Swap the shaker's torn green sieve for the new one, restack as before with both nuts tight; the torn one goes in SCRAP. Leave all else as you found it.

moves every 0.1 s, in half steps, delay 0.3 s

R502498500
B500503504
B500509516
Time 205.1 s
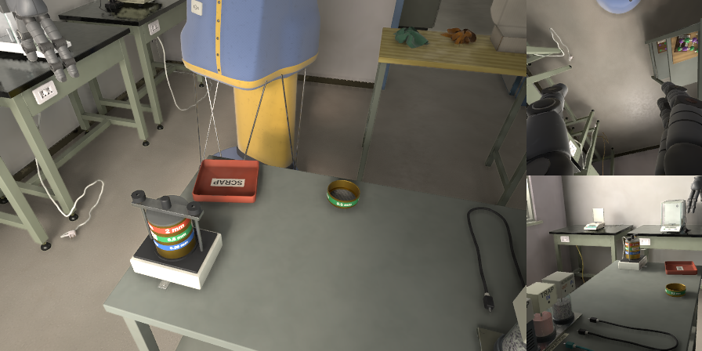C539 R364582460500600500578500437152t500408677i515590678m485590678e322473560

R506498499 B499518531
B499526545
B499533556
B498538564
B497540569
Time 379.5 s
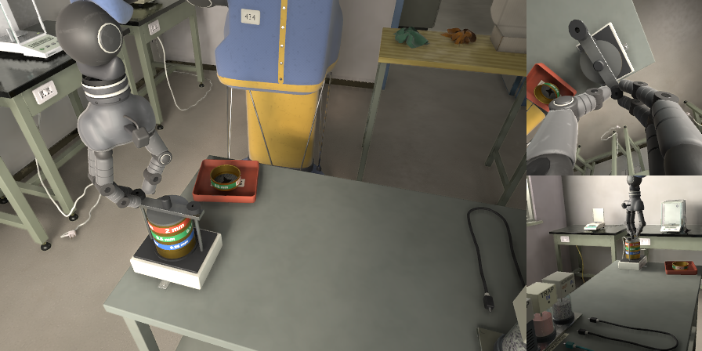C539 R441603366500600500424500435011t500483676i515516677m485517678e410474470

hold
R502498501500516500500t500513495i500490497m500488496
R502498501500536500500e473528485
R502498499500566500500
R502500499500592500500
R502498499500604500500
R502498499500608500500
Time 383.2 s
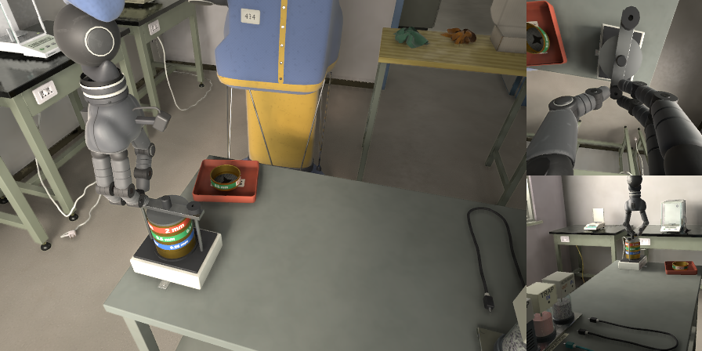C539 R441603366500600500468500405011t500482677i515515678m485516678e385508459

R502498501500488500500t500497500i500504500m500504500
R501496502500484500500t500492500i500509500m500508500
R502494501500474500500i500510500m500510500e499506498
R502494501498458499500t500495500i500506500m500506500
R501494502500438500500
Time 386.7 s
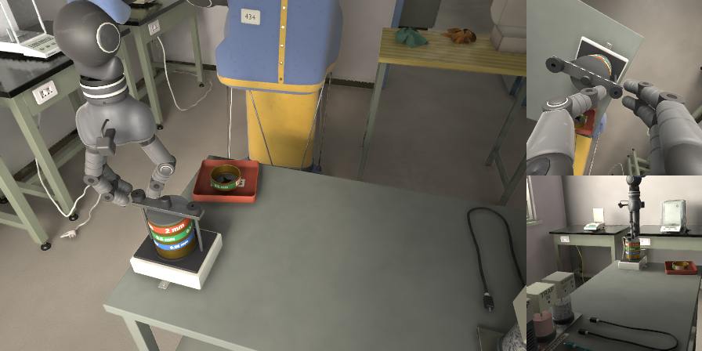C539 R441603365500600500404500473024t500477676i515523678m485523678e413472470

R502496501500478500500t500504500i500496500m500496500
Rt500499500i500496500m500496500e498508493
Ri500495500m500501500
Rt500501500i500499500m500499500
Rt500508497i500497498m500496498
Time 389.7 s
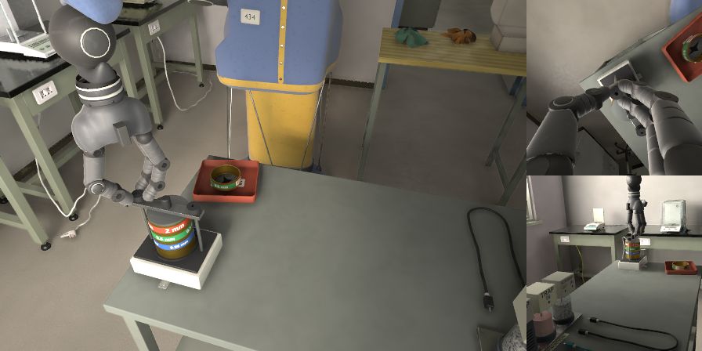C539 R439603365500600500588500548011t500483676i515516677m485517678e386505461

R504496501500592500500e502514492
R504496501500592500500e504508495
R504496501500592500500e504504495
R504498501500592500500e504504495
R504498499500592500500e503504497
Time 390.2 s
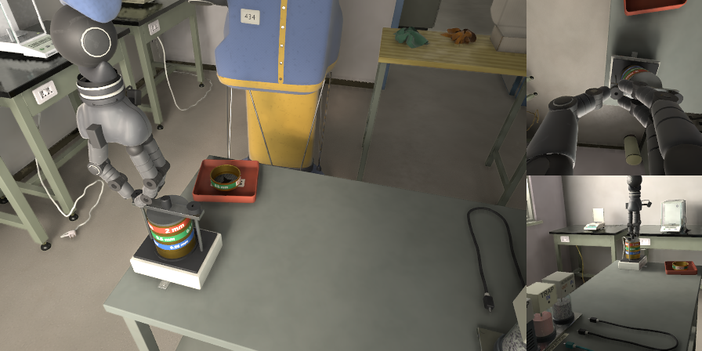C539 R439603366500600500592500461011t500483676i515516677m485517677e384508460

R504496499500592500500e502504499
R504496499500592500500e502504499
R504498499500592500500e503506497
R504496499500592500500e503504497
R504496499500586500500t500511496i500493497m500492497e503504497
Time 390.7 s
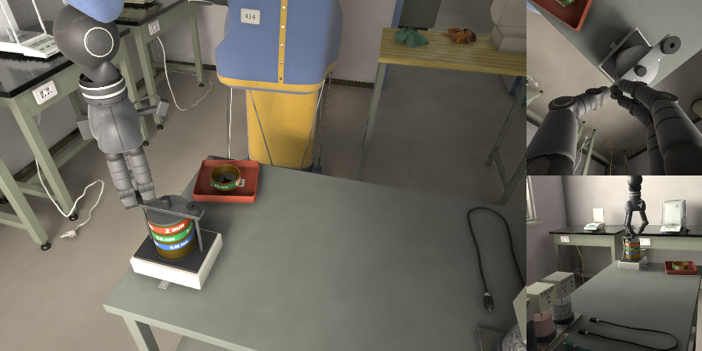C539 R440603366500600500528500404011t500483676i515515677m485517677e384508460

R502498499500554500500t500504499i500497499m500497499e507498498
Rt500499500i500501500m500501500
R502496501500498500500t500498500i500502500m500502500e507486504
R502496501500492500500t500497499i500504500m500503500e509482505
R502494501498488501500t500497499i500505500m500504500e506494500
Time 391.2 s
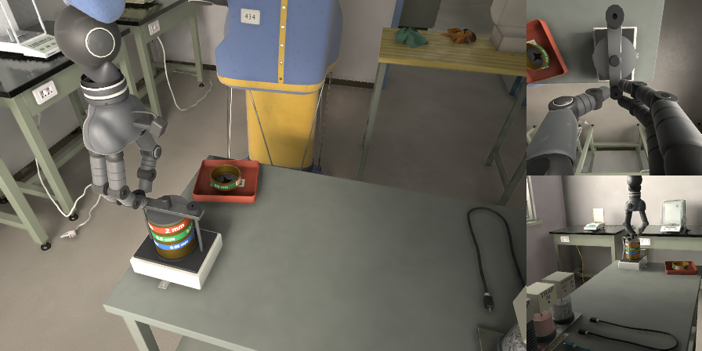C539 R441603366500600500461500408012t500482677i515515677m485517677e385507460

R501496502499482502500t500493499i500509500m500508500
R501494502500466500500t500494500m500506500
R502494501500450500500t500496501
R501494502500430500500i500502501
R501494502500414500500
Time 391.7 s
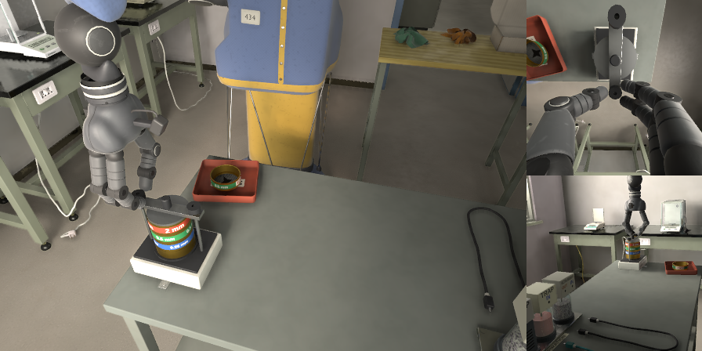C539 R440603366500600500473500404025t500475676i515523677m485523678e386504461

R499492502498406499500
R500494500498402499500e513476504
R498494501499402502500
R502492501499402502500
R500496500500402500500e522476505
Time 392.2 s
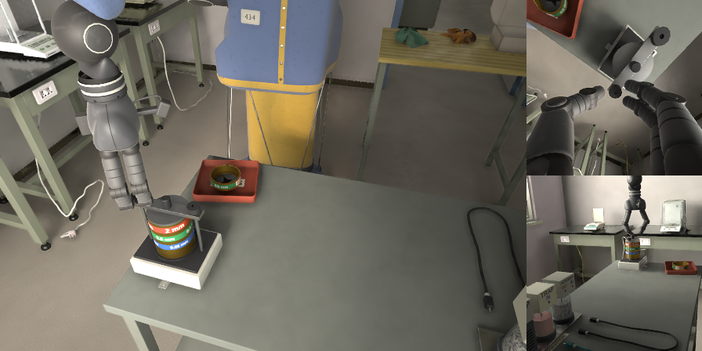C539 R440602366500600500547500411031t500473677i515526678m485526678e388498463

R501496498500400500500
R502496499500400500500
R502496499500400500500e525474506
R502498501498398499500
R504496501498396499500e529470507
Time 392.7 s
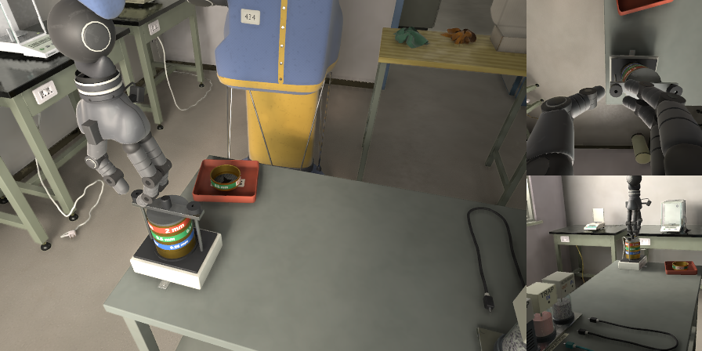C539 R440602365500600500599500487031t500473677i515526678m485526678e394490465

R502496499500396500500
R504496499499396502500
R504498499498396501500e536472507
R504496501498396499500
R505496504500396500500
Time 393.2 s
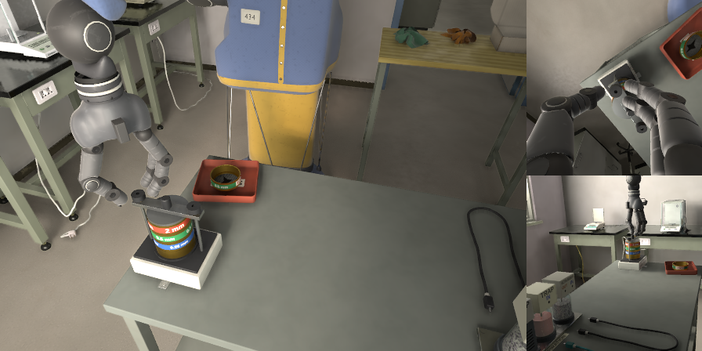C539 R440601365500600501566500575031t500473677i515526678m485526678e403481467

R504498501500398500500
R504498501498400499500
R504498501498402499500e516492501
R505500504500404500500e504504495
R503502503500406500500e498510493
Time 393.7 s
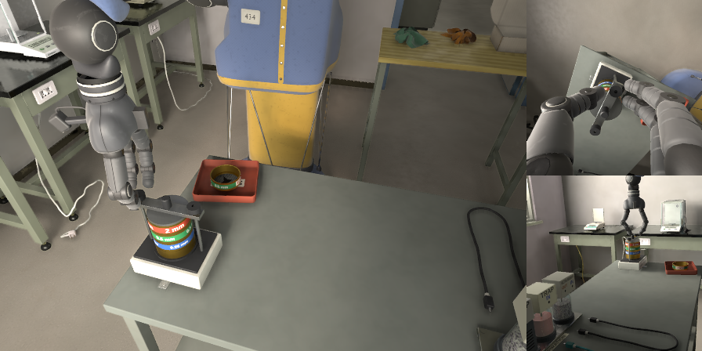C539 R440602364500600500472500596031t500473677i515526678m485526678e412472470

R503500503500406500500e497508495
R505500506500406500500e499508496
R505500506500406500500t500503500i500497500m500499501e499506496
R503500505500406500500t500505500i500494500m500496501e497508495
R501498502500406500500t500505500m500496500e497508495
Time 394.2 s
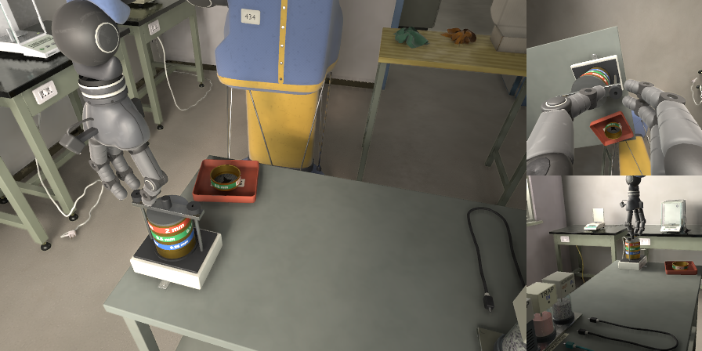C539 R441602365500600500407500536031t500473677i515526678m485526678e413472470

R501500502500414500500t500505500i500494500m500494500e498508493
R501500502500428500500t500505500i500494500m500494500e500506494
R501500502500448500500t500505500i500494500m500495500e500508494
R501498502500468500500t500505500i500494500m500494500
R501498502500484500500t500501499i500498499m500499499
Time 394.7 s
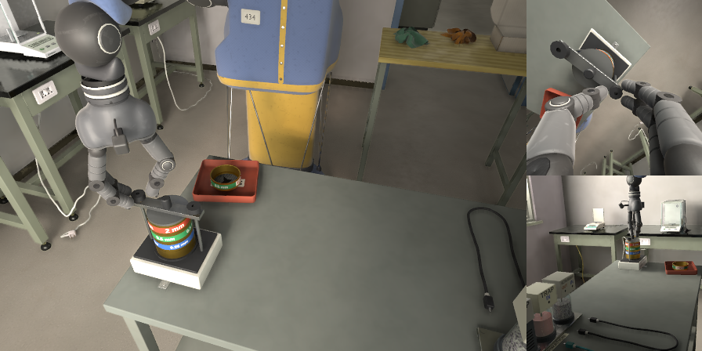C539 R441603365500600500412500453019t500479677i515520678m485521678e412472470

R502498501500494500500t500506497i500495497m500495498
Rt500512495i500491496m500491497
Rt500515494i500488496m500489496
Rt500515494i500489496
hold
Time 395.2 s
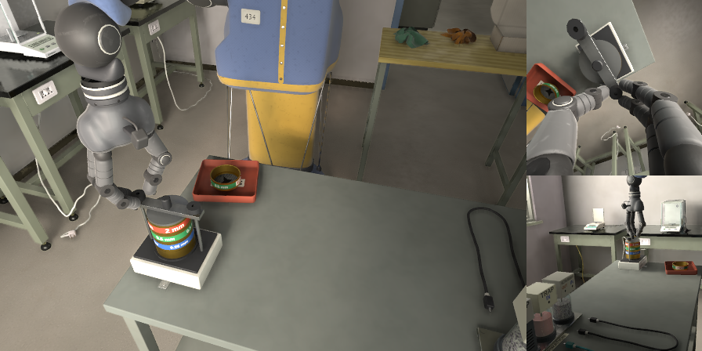C539 R441603366500600500424500435013t500481676i515516678m485518678e413472471

hold
R503496503500510500500e482518490
R503496503500524500500e474524488
R502496501500552500500
R502496501499584502500
R502496499500602500500
R502496499500606500500
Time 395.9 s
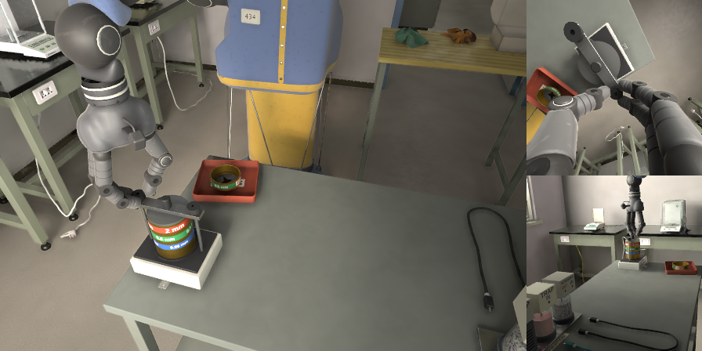C539 R441603366500600500416500446011t500482676i515515678m485517678e408475469

R502496499500606500500
R502496499500604500500
R502496501500604500500
R502496501502602501500
R500496500502600501500e486538483
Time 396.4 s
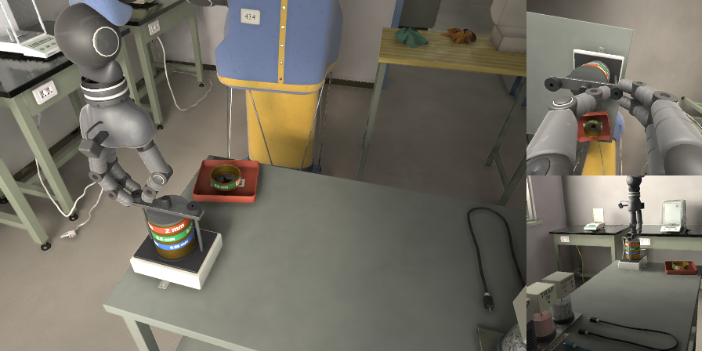C539 R441603365500600499408500539011t500483676i515515678m485517678e398485466

R502496501500600500500
R502496501500602500500
R500496500500602500500e488534486
R501496502500600500500
R501496502500598500500
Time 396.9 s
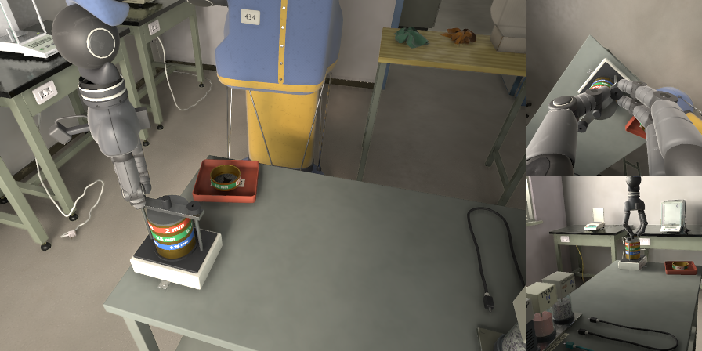C539 R440603365500600499481501598011t500483676i515515678m485517678e392495463

R501496502502596501500
R501496502502596501500e493530488
R504496501500596500500
R503496503500596500500
R503496503500596500500e494526492
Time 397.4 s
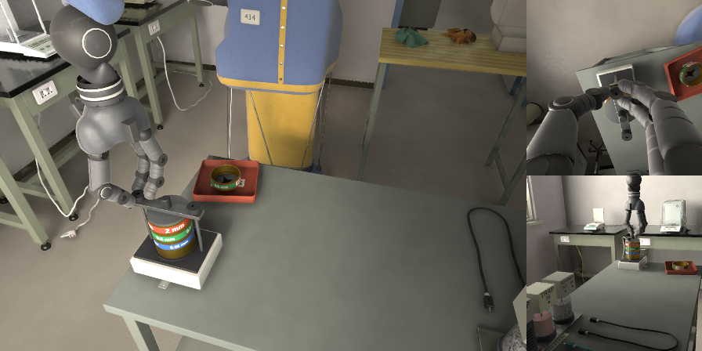C539 R440604365500600500569500573011t500483676i515516678m485517678e387502461

R504496501500594500500
R504496501500592500500e498518493
R504496501500592500500e499512496
R504496501500592500500e501508496
R504496501500592500500e503504497
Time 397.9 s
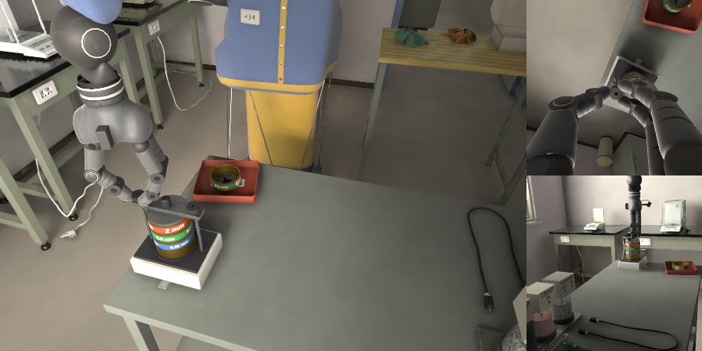C539 R439604366500600500599500490011t500483676i515516678m485516678e384508460

R504496501500592500500e503504497
R504496501500592500500e503504497
R504496501500592500500e503504497
R504496499500592500500e503504497
R504496499500592500500e506504495
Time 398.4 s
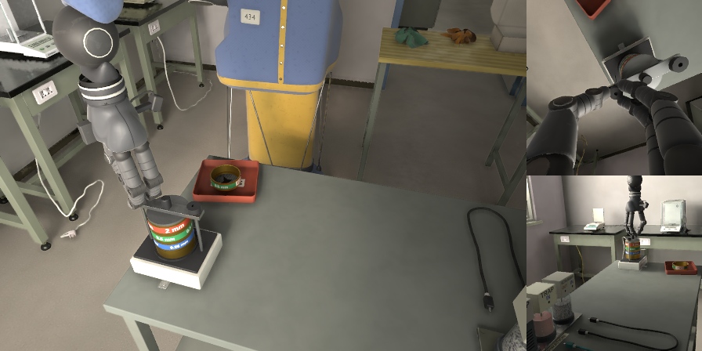C539 R440604366500600500555500417011t500483676i515515678m485516678e384508460

R504496499500592500500e503504497
R504496499500580500500t500509497i500493498m500494498e505502497
R502496501500542500500t500502499i500498499m500498499e506494500
R502496501t500499500i500501500m500501500
R502496501500496500500t500498500i500502500m500502500e508488502
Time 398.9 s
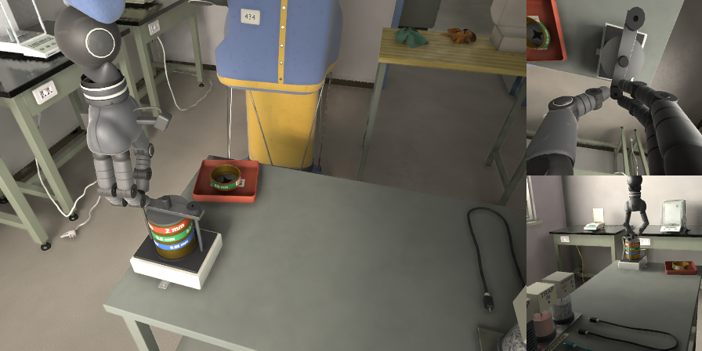C539 R441604366500600500472500404011t500482676i515515678m485516678e385508459

R501496502500492500500t500497500i500504500m500503500e510484503
R501494502498486501500t500495500i500507500m500506500e502498499
R502494501498478501500t500493500i500510500m500509500
R501494502500462500500m500506500
R501496502500444500500t500497500i500504500
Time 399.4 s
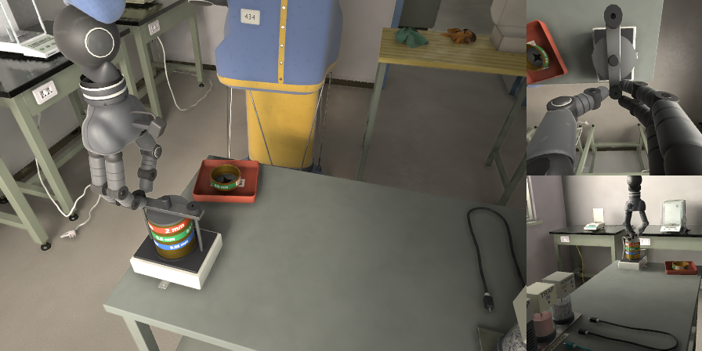C539 R441603366500600500465500406018t500479677i515518678m485519678e386505461

R501494502500424500500
R501494502500410500500e514482502
R500494500499406502500
R500494500500402500500e518476503
R500494500500402500500
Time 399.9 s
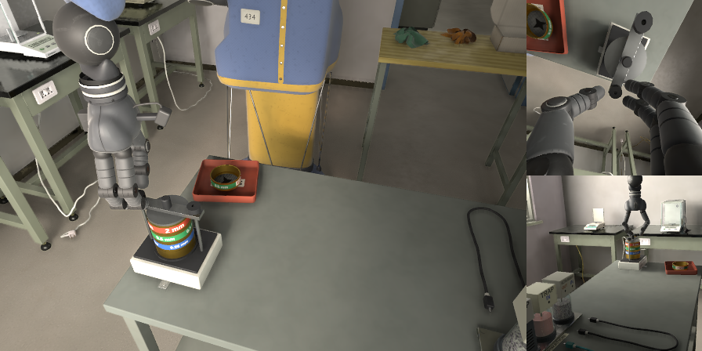C539 R440603366500600500517500401031t500473677i515527678m485526678e387501462

R500492500500402500500
R500496500500402500500e524474505
R501496498498402499500
R502496499498400501500
R502496499498400501500e528474504
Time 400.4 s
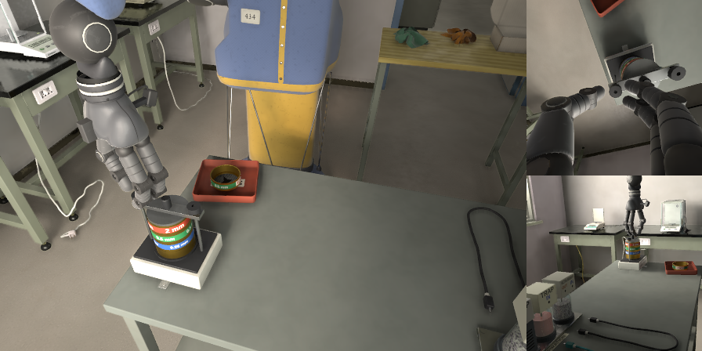C539 R440602366500600500589500455031t500473677i515527678m485526678e392493464

R502496501500400500500
R504496501500398500500
R504498499500398500500e534472504
R502496499498398499500
R504496499498396499500
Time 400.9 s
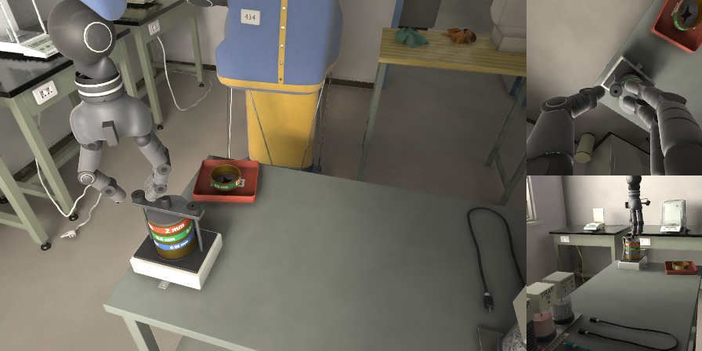C539 R440602365500600500588500548031t500473677i515527678m485526678e398484466

R504496501498396501500e540472506
R506498502499396502500
R506496502500396500500
R504498501498400499500
R501498502498404499500e511496499
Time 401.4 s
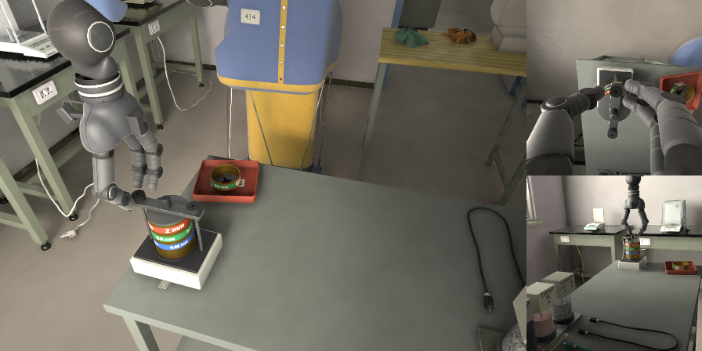C539 R440602364500600500508500600031t500473677i515527678m485526678e409475469

R505500506500406500500e500508494
R503502503500406500500e498510493
R503502503500406500500e500508494
R505500504500406500500e498508493
R505500506500406500500t500505500i500496500m500496500e497508495
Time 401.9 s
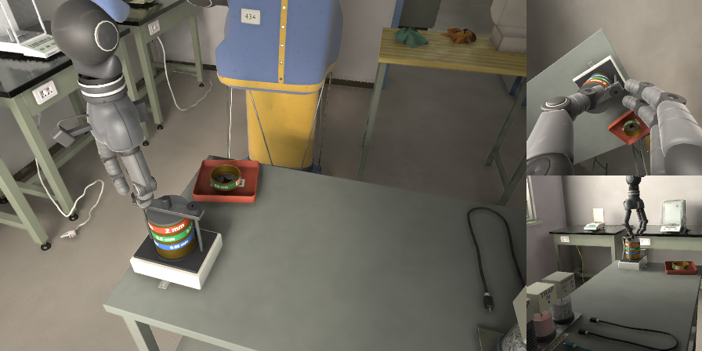C539 R441602365500600500424500565031t500473677i515527678m485526678e413472470

R503500505500406500500i500495500m500495500e499506496
R501500504500406500500t500505500i500495500e499506496
R501500502500416500500t500505500i500495500m500495500e497508495
R501500502500430500500t500505500i500495500m500495500e498510493
R501498502500452500500t500505500i500495500m500495500
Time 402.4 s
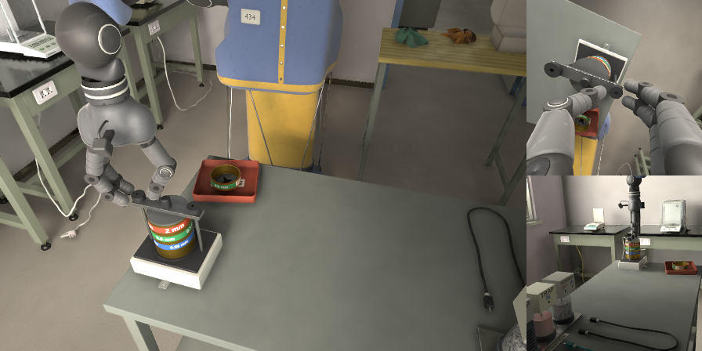C539 R441603365500600500402500480024t500477677i515523678m485523678e413472471

R501498502500472500500t500501500i500495500m500495500e500506494
R502496501500486500500t500501500i500499500m500499500
R502498501t500506497i500496498m500496498
Rt500512495i500493497m500493497
Ri500493497
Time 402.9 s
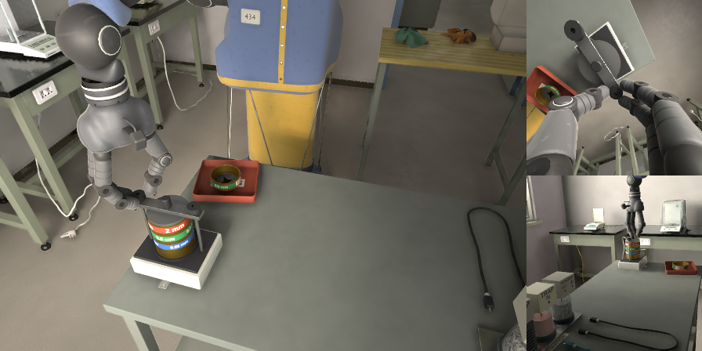C539 R441604366500600500423500436015t500481677i515518679m485518679e412472470

hold
hold
R502494501498516499500e484518491
R502494501498536499500
R502494499500566500500i500493497m500492497
R502494499500592500500t500512495i500492497
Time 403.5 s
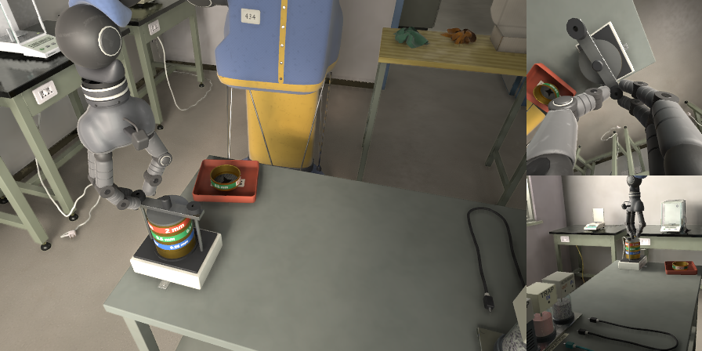C539 R441604366500600500423500436012t500482676i515517678m485517678e411473470

R502494499500604500500t500514495i500490497m500490497
R502494499500606500500t500514494i500490496m500490496
R502494499502606501500
R501494498502606501500
R501496498500606500500
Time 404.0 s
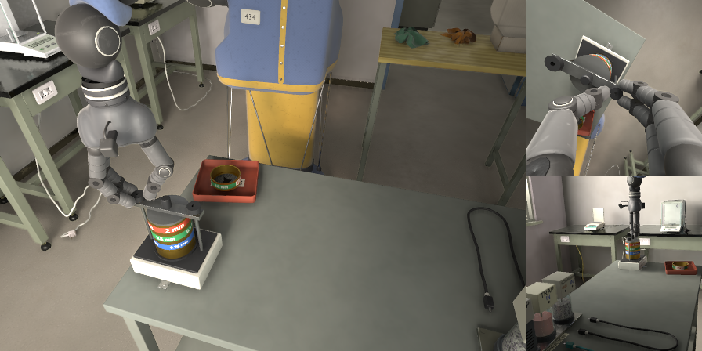C539 R441604365500600499400500508011t500483676i515517678m485516678e401481467

R500494500500606500500
R500494500500604500500
R500496500502600501500
R499494502502600501500e490532486
R501494502500600500500
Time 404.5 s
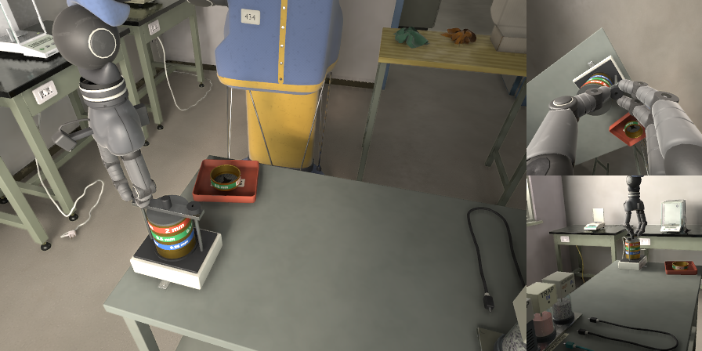C539 R441604364500600499454501589011t500483676i515517678m485517678e393492464

R501494502499598502500
R501496502500598500500
R501496502500598500500e491530489
R501494502502596501500
R503494503502596501500
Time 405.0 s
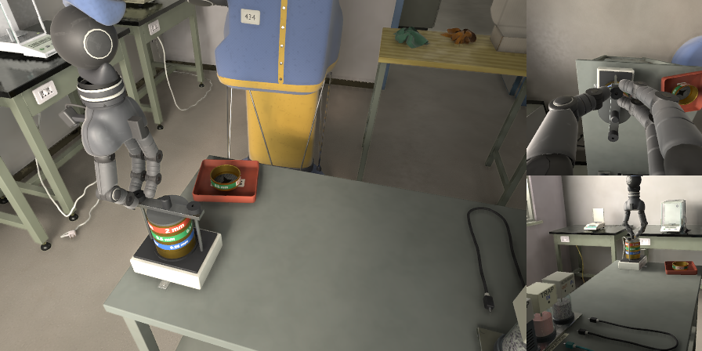C539 R440604365500600499546501589011t500483676i515517678m485516678e388500461

R503496503500596500500
R503496503500594500500e492526493
R503494503500594500500
R503494503500594500500e497514495
R503496503500592500500e501506496
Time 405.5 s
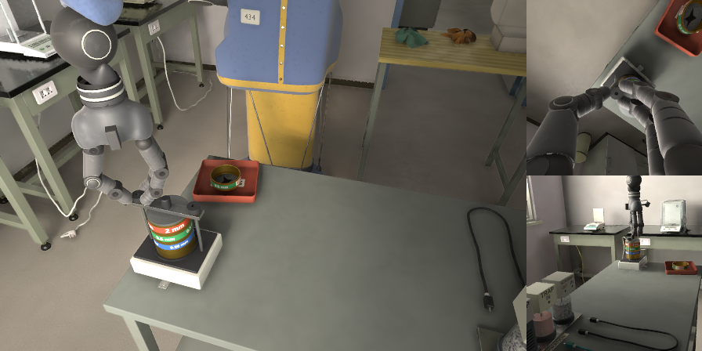C539 R439604365500600500599500517011t500483676i515517678m485516677e385507460

R506494502500592500500e503504497
R506494502500592500500e502504499
R504496501500592500500e503506497
R504494501500592500500e503504497
R504494499500592500500e505502497
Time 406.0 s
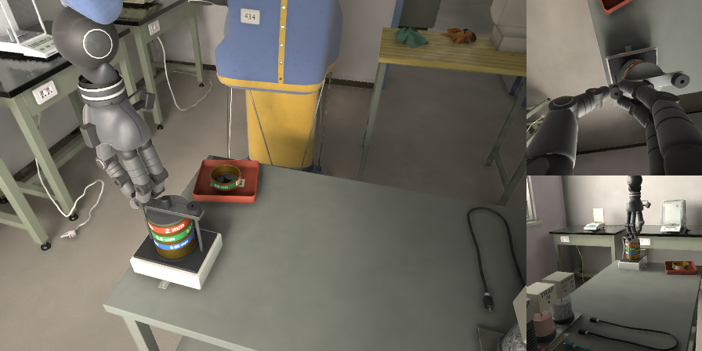C539 R440604366500600500575500434011t500483676i515516677m485516677e384508460

R504496499500592500500e502504499
R504496499500592500500e503506497
R504496499500590500500e503504497
R504494499500564500500
R502494499498526499500
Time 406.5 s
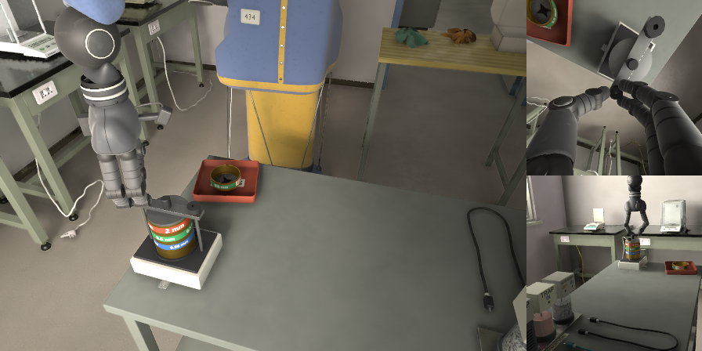C539 R440604366500600500496500400011t500482676i515516677m485516677e384509459

R502496501
hold
Rt500513495i500492497m500492497
R502494499500498500500t500506498i500496499m500496499e511494497
R502494499500496500500t500499500i500501500m500501500e515486498
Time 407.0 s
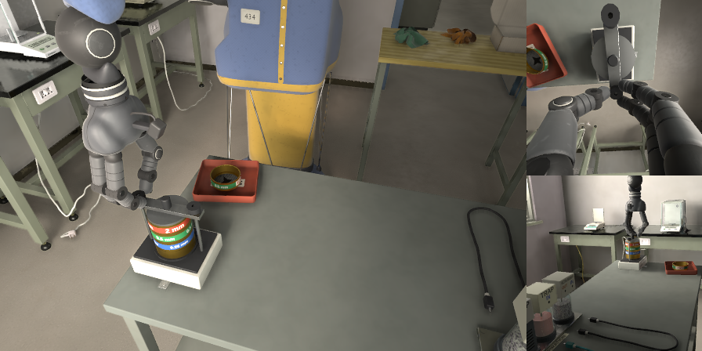C539 R441604366500600500459500409011t500482676i515516677m485516677e384509459

R502494499500494500500t500498500i500502500m500502500e515484500
R502496501500492500500t500498500i500503500m500503500e513484500
R502494501499488502500t500497500i500504500m500504500e506494500
R504494501499484502500t500494499i500507500m500508500
R503496503500470500500t500493499
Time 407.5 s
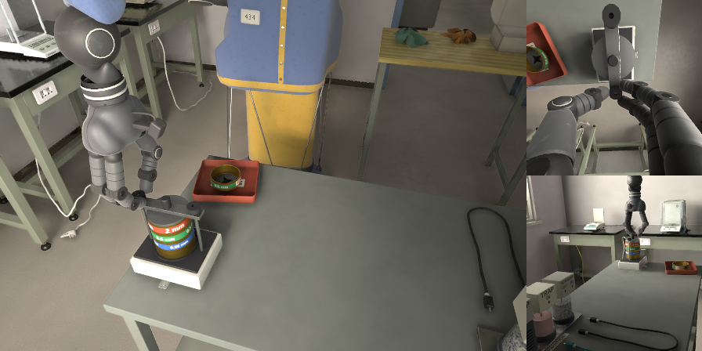C539 R440604366500600500462500407015t500479677i515518678m485517677e386505460

R501494502500454500500t500496500
R499494502500434500500i500503500
R499494502500414500500
R499494502500404500500
R502492501500402500500e515478505
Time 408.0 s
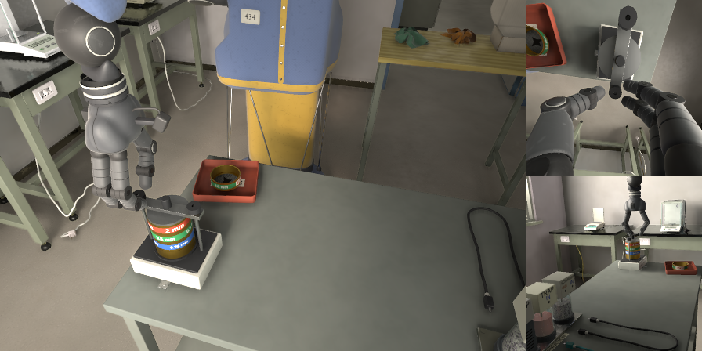C539 R440603366500600500492500400030t500473676i515525678m485525678e387503461

R500494500500402500500e517476505
R500494500498402499500
R500496500498402499500e519474506
R500496500500402500500
R502494499499402502500
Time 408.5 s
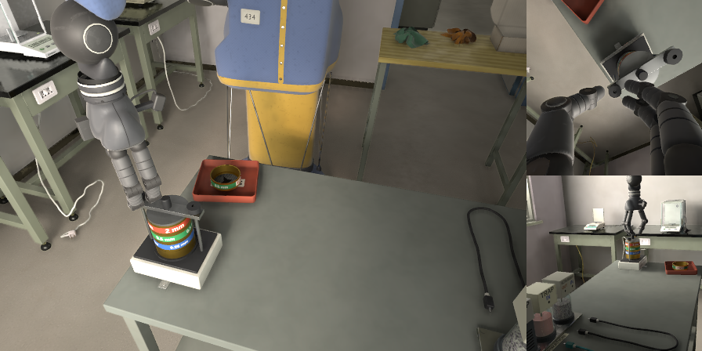C539 R440602365500600500574500433030t500473677i515526678m485525678e390496463

R502496499498402501500e526474504
R502496499500400500500
R502496501500398500500
R504498499498398499500e530472505
R504500501498396499500
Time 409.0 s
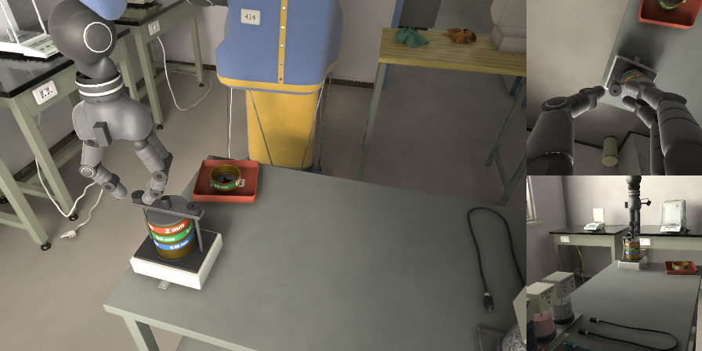C539 R440602365500600500598500521030t500473677i515526678m485525678e397487465

R504498499500394500500
R504500501499394502500
R506500502498394499500t500502500e540472506
R504500501498396499500t500505500i500496501m500496501
R503498503498402499500t500505500
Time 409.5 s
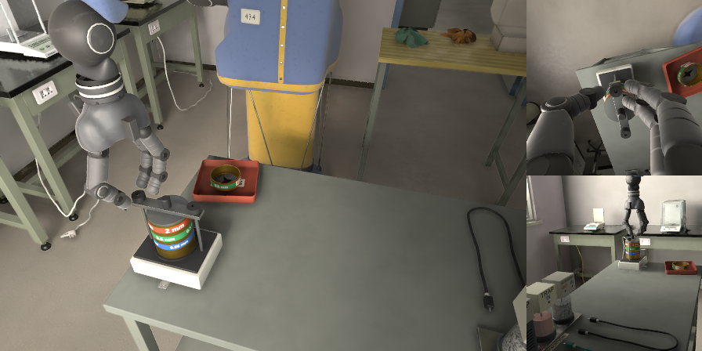C539 R440602364500600501535500594030t500473677i515526678m485525678e406478468

R503500503500412500500t500505500i500496500m500496500e517496499
R503500503500426500500t500505500i500494500m500494500e504506495
R504502501500444500500t500505500i500494500m500494500e500508494
R504498501500464500500t500505500
R503498503500480500500t500500499i500494500m500500499
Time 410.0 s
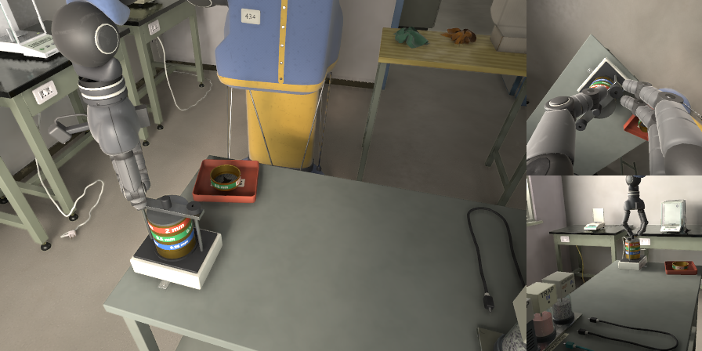C539 R441603365500600500447500585021t500479677i515522678m485522678e413473470

Rt500504499i500496499m500496499
Rt500514494i500489495m500488495
Rt500521491i500485493m500483494
R504496501i500486494
hold
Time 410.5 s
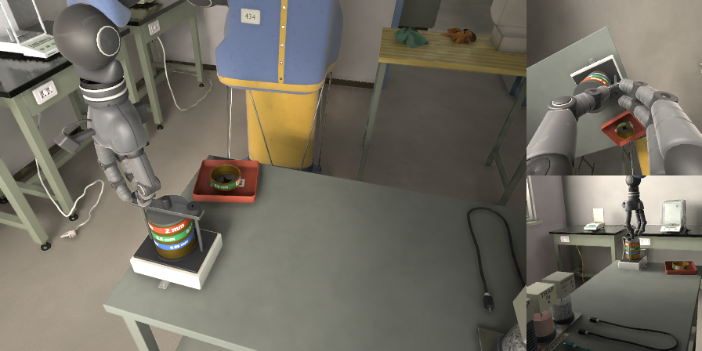C539 R441603365500600500427500569014t500481677i515517679m485518678e414472470

hold
R502496501498516499500e476522490
R502496501498536499500e453540483
R502496501500564500500t500521490i500484493m500483493e429570472
R502496501500590500500t500519491i500486494m500484494e417596462
R499496502502604501500t500522490i500483493m500482493
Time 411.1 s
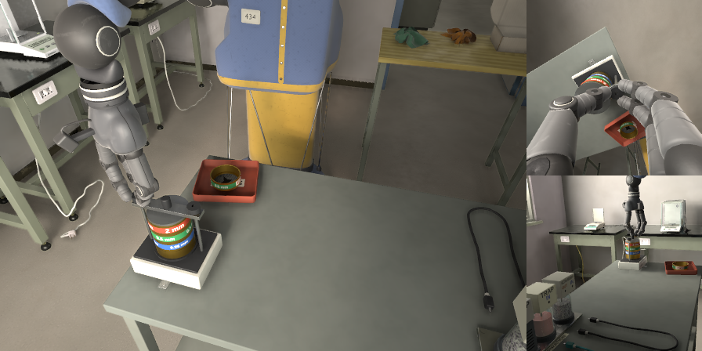C539 R441603364500600499437501578010t500484676i515516678m485517678e408475469

R499496502502606501500t500524488i500481492m500479491
R501496502500596500500t500525487i500481492m500478491
R501496502500586500500e489526488
R501496502502578501500m500479491
R503496503502572501500
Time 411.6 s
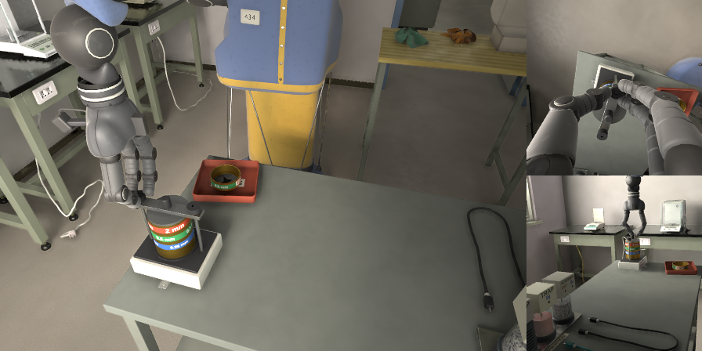C539 R440604364500600499523501597009t500484676i515516678m485516678e393492464

R503496503500568500500e492522491
R503496503500568500500e503502497
R503496503500568500500
R503496503500568500500e500512494
R503496503500568500500e507500498
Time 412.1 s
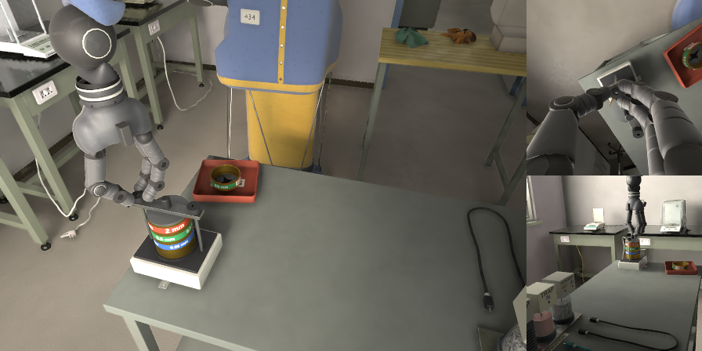C539 R439604365500600500580500559009t500484676i515515678m485516678e391495463

R504496501500568500500e506502495
R506496502500568500500e506502495
R504496501500568500500e505500497
R504496501500568500500
R506496502500568500500e499510496
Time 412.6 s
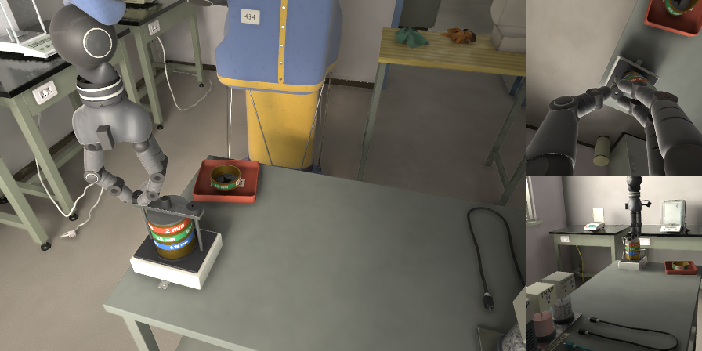C539 R439604365500600500600500498009t500484676i515515677m485516678e390495463

R504496501500568500500e503506497
R506496502500568500500e507498498
R506496500500568500500e503502497
R504496499500568500500e500510494
R504496499500568500500e502504499
